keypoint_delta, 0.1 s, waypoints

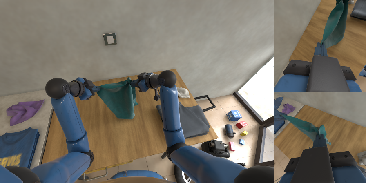R -18 503 453, -63 62 47, 60 1 80, 3. L -216 502 412, 29 75 60, 53 40 -75, 2. Base. Head 0 52. Camera 1652, 0 78 62, 100 0 0

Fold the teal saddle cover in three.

R485499480529503537545503534 L500502499498496505503499498 B500500500 E499500
